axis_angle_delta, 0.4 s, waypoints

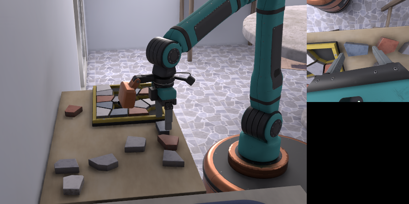R 496 361 843, 0 0 -100, -27 96 0, 85. Camera 549 1505 1423, -2 -91 -41, -100 2 -1

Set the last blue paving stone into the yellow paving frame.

position: 0.0 0.0 -1.8
